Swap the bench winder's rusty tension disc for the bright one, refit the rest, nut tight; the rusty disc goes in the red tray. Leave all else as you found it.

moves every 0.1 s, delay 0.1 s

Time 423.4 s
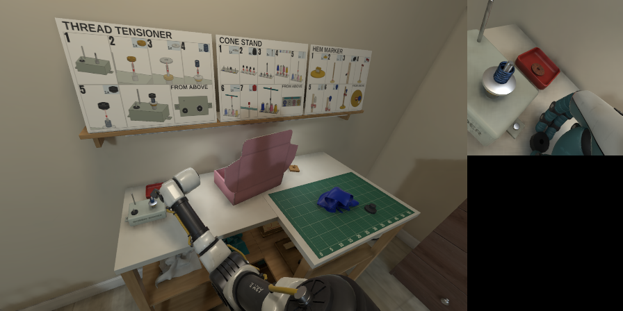C532 R448646384500600500443500582021t515527624i524564625m506562625r490540566l479539559e506625304 E452528

R500496499i499496499r500500497
R500488499499500500500i499495499m500494498r500500497l501501497
R499477498499498500500
R496463496500493500500r500500497
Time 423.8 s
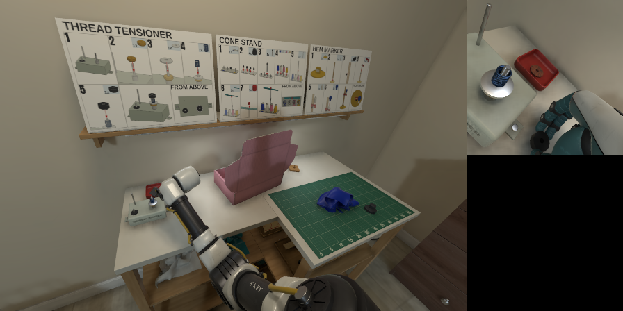C532 R448643384500600499443500582020t516528624i523564625m506562625r491540562l479539555e506625305 E452528

R491453493500486500500r500500497l500500498
R486450489500477500500t500511497l500500498
R481455486500470500500t500512497r499501497l500500498
R479464484500466500500m500493498l500501498
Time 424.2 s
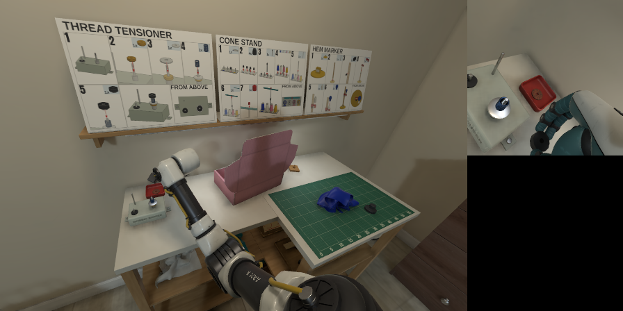C532 R444626381500600500425500566019t516528624i523564625m506562625r491540559l479540553e503619310 E452528

R478472484500464500500t500514496i499494498m500492497
R479480484500464500500r500501499l500501499
R479486484499465501500r500502499l500501499
R481495485499468501500
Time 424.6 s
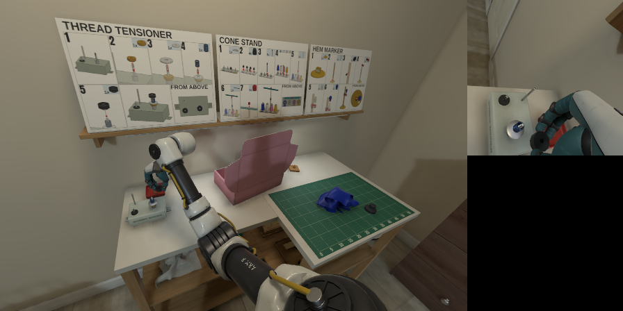C532 R435616375501600500402501522019t515529624i523564625m506562626r490541557l479541551e497610317 E452528

R484502487500474501500
R490509491500484500500
R496511495500493500500
R500508498
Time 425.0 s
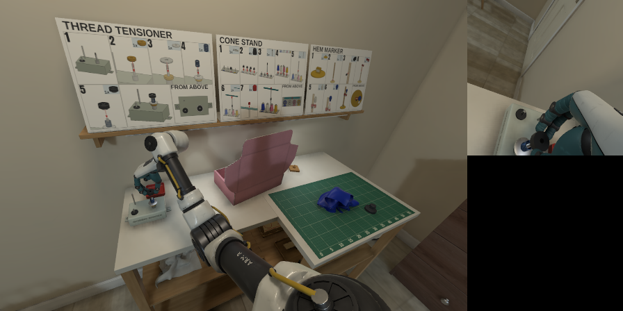C532 R430618371500600500400500491019t515529624i523564625m506562626r490542556l478542551e493605318 E452528

hold
hold
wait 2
R499499499
hold
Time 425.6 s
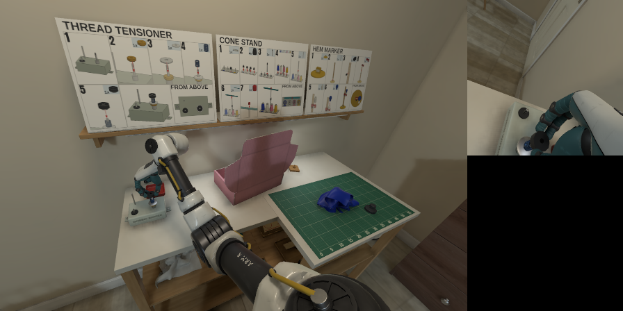C532 R430619371500600500400500490019t515529624i523564625m506562626r490542556l478542551e493606318 E452528

R500500499
R500501498
R500501498
R500500498
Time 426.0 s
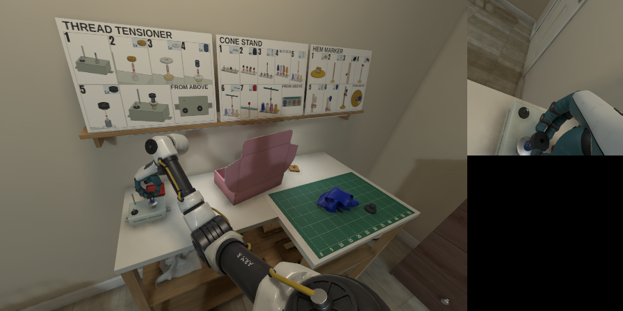C532 R429620371500600500400500490019t515529624i523564625m506562626r490542556l478542551e493606318 E452528

R500500499
hold
R500500499
hold
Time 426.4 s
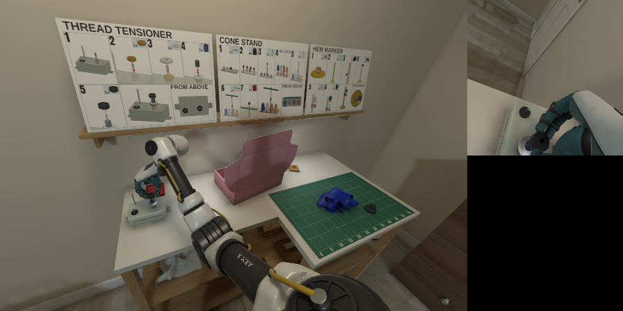C532 R429621371500600500400500490019t515529624i523564625m506562626r490542556l478542551e493606318 E452528

R501500498
hold
R500500499
R500500499
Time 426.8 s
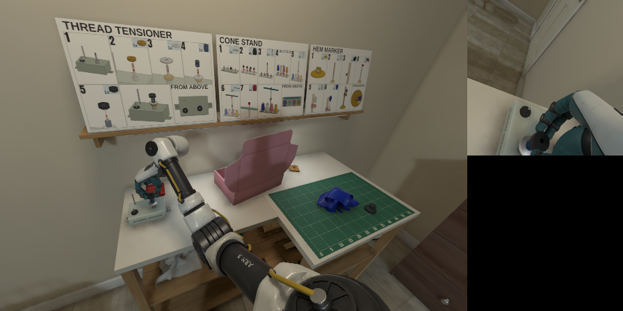C532 R429622371500600500400500490019t515529624i523564625m506562626r490542556l478542551e493607317 E452528

hold
R500500498
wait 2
R500499498500502500500
R501499499500516500500
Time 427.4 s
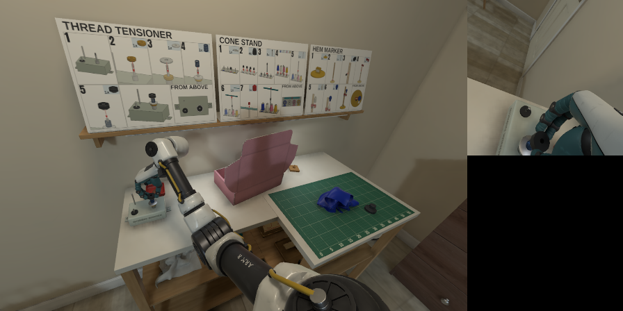C532 R429622372500600500400500490019t515528624i523563625m506562625r490542556l478542551e493607317 E452528

R501500499500531500500
R501499498500540500500
R500499498500542500500
R500499499500542499500
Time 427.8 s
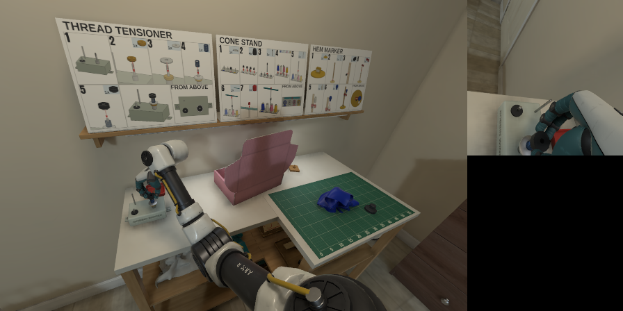C532 R429622372500600500403500526019t515529624i523564625m506562625r490542556l478542551e493613312 E452528

R500500499500542499500
R501499499501543499500
R501499499501543499500
R501499499500542499500
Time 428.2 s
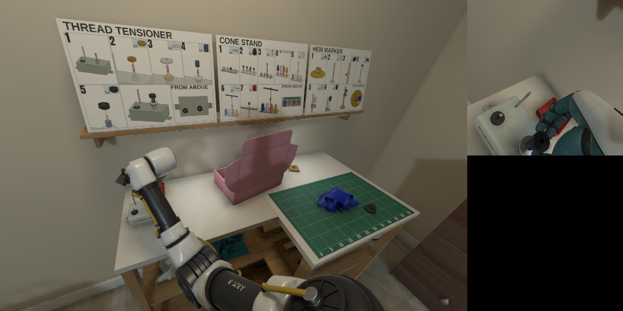C532 R430622372499600499435500576019t515529624i523563625m507562625r490542556l478542551e486617301 E452528

R501499499500542500500
R501499499501542499500
R500499498501541499500
R500499498500542499500
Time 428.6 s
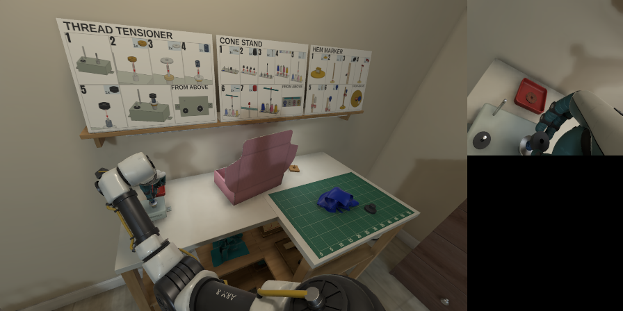C532 R430622372499600500488500599019t515528624i523563625m507562625r490542556l478542551e477614294 E452528

R500499498500542500500
R501498499500536500500
R501498499500520500500
hold
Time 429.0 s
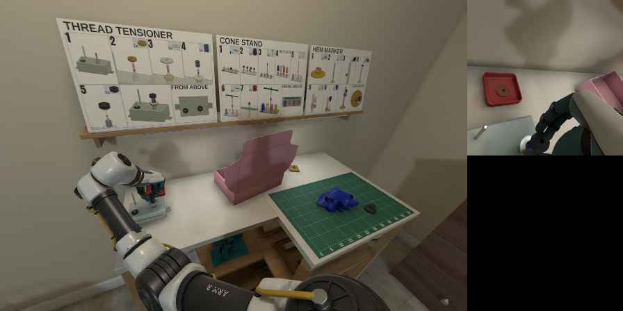C532 R430622372499600500543500590019t515528624i523563625m507562625r490542556l478542551e470606295 E452528

hold
Rt502512497i500496499m499494498r500501500
Rt501505499i500498499m500497499
Rt500499500i500501500m500501500r500499500
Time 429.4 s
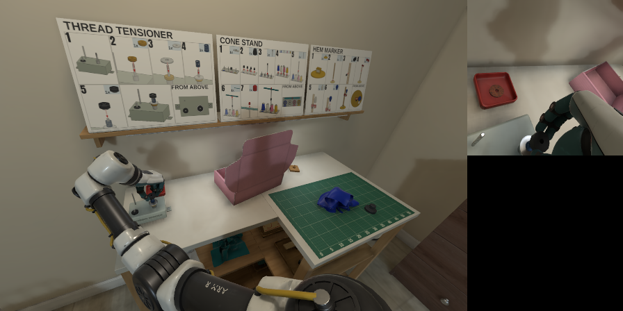C532 R430622372499600500548500588019t515528624i524563625m506562625r490543556l478542551e469604296 E452528

R500499499t499497500i499503500m500503500r500499500
Rt499496500i500505500m500505500
Rt500490500i500511501m500514500r500499503l501498502
Rt500492500i500509501m500511500r500499504l500498505
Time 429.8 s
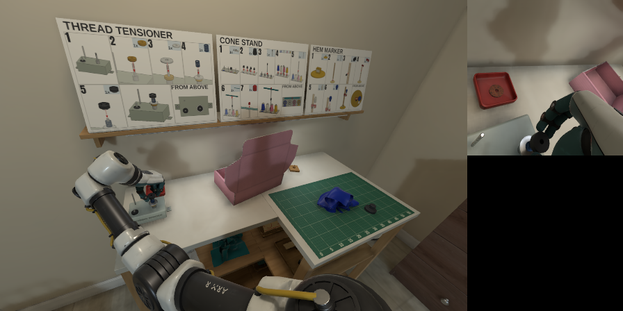C532 R430622372499600500548500588027t515524624i523567625m506566625r490542556l478542551e469604295 E452528

Rt500495500r500497505l500499504
Rr500499506l500499506
Rt500501500
R500498498500499500500r500501503l501499504
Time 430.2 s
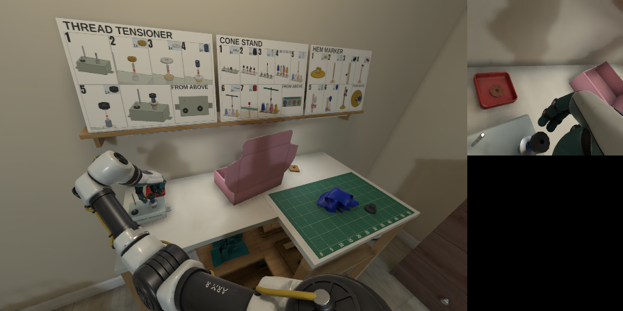C532 R430622372499600500548500588043t515517624i523575626m506575625r490540563l478539557e469604295 E452528

R500498498500485499500r500500502
R500498499500466499500
R501498499500453500500
R501498499500450500500
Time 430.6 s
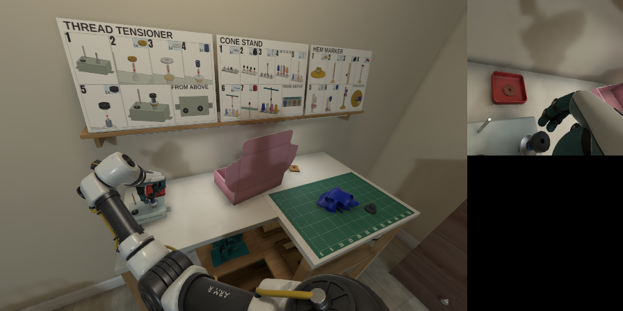C532 R430622372500600499519500598042t515518624i523575626m506575625r490540565l479539559e472608294 E452528

R500498499501450500500
R500498499500450500500
R500498498500450500500
R500498498500450501500
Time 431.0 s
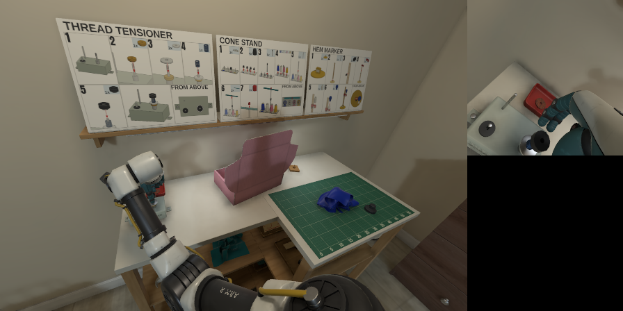C532 R430622372501600500450501587042t515518624i523575626m506575625r490540566l479539559e481616296 E452528

R500498498500450501500
R500498499499450500500
R500498499499450500500
R500498499499452500500
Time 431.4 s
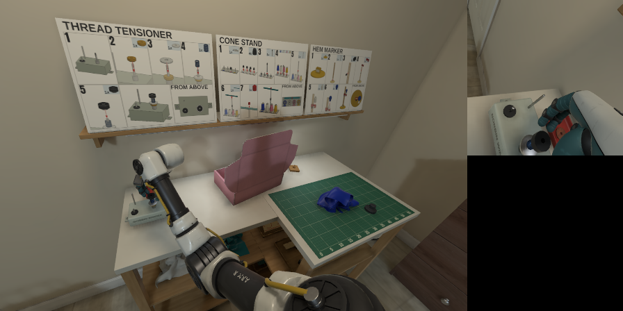C532 R429622371501600501406501533042t515518624i523575626m506575625r490540566l479539559e491615308 E452528

R501497499499466501500
R501497499499485501500
hold
R500498498
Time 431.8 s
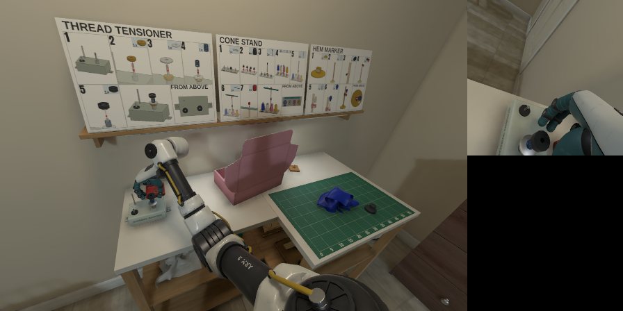C532 R430622371500600500400500494042t515518624i523575626m506575625r490540566l479539559e494608316 E452528

hold
R503498499500500500500
R511498499
R515499502
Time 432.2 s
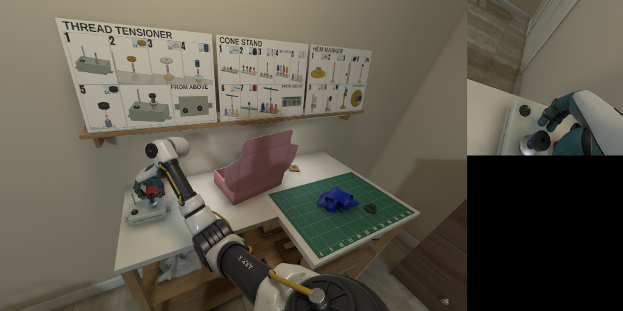C532 R430622371500600500400500494042t515518624i523575626m506575625r490540566l479539559e494608317 E452528

R511499508
R506499513
R507499515
R511499512i499492499
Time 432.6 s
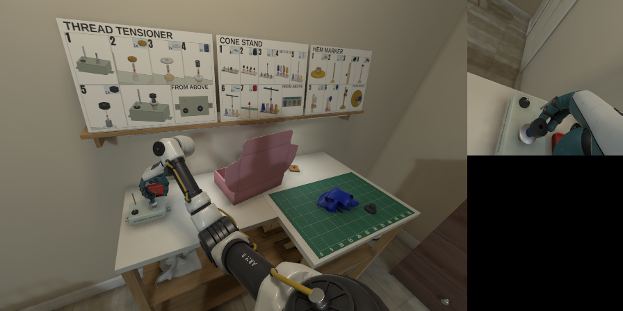C532 R434622375500600500400500494045t515518624i525582626m506576625r490540566l479539559e497608319 E452528

R515499507i499490499
R517499500i500488498
R515498492i500488498
R510498486
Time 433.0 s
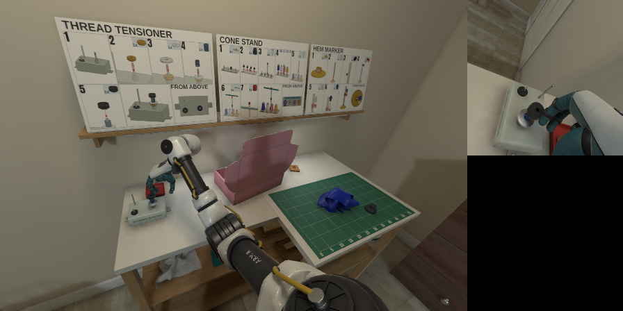C532 R439622377500600500400500495041t515518624i523574625m506576625r490540566l479539559e501607321 E452528

R505499483i500500501
R501499483i500504501
R500499483i501505501
R498500481
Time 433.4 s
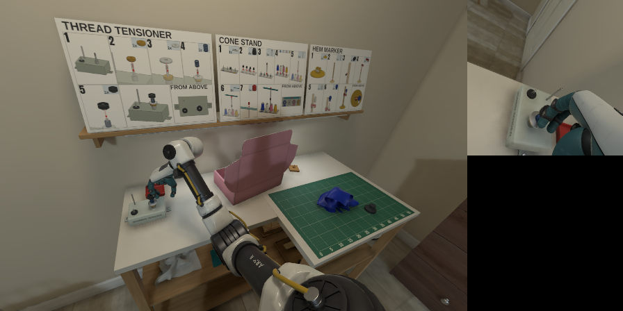C532 R441622372500600501400500495039t515519624i523573625m505573625r490540566l479539559e505611319 E452528

R494501481
R489501484m502507502
R485502490m502509502
R484502497m502511503
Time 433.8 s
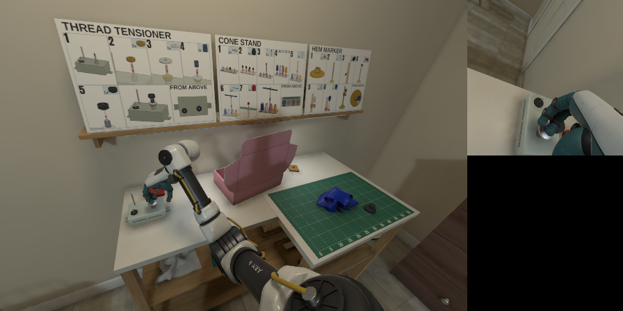C532 R439622366500600501400500495038t515519624i524575625m506568623r490540566l479539559e503614317 E452528

R486501506m501513503
R489500512m500510502
R494498516
R499498516m498500500
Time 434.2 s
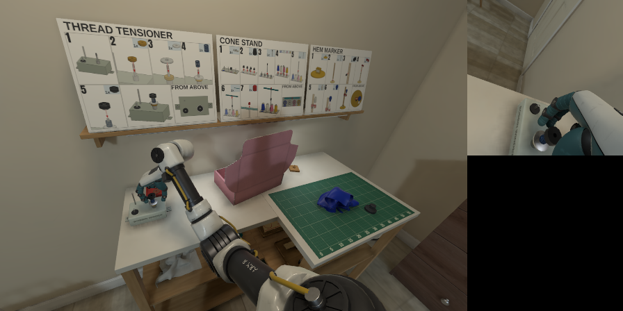C532 R434623369500600500400500494045t515519624i524575625m508582626r490540566l479539559e499612316 E452528

R501497515m498497500
R502497516m498495499
R506498516i497495500m499494499
R511498513i497492500
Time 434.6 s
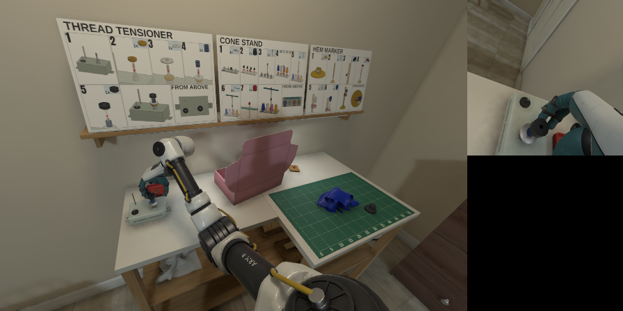C532 R434622375500600500400500494047t515518624i526582626m506579626r490540566l479539559e497608319 E452528

R515499507i497489499
R516499500i499487499
R514498491i500489499
R510498486i501494499
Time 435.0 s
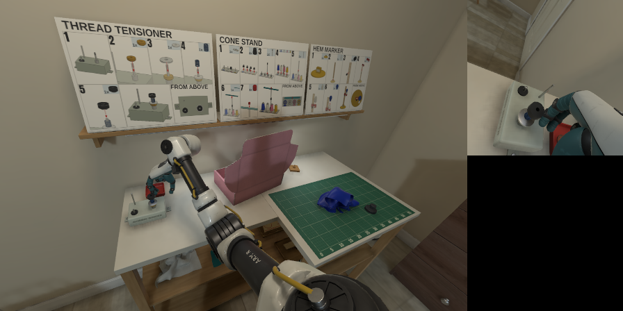C532 R439623377500600500400500495041t515518624i522572625m506576626r490540566l479539559e501607321 E452528

R505499483i501500500
R502499483i501504501
R500499483i501506501
R498500481
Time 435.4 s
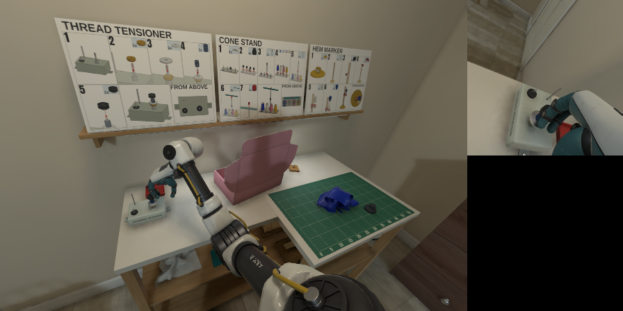C532 R441622372500600501400500495039t515519624i523572625m504573625r490540566l479539559e505611319 E452528

R494500480
R489501483m502507502
R485502490m502509502
R483502498m502511503
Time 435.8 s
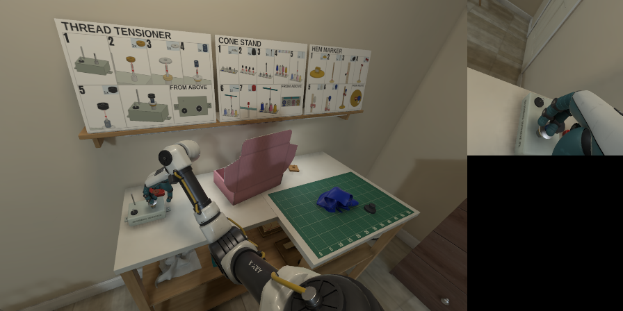C532 R439622366500600501400500495038t515519624i524575626m506568623r490540566l479539559e504615317 E452528

R485501506m501513503
R489500512m500511502
R495499516
R499499517
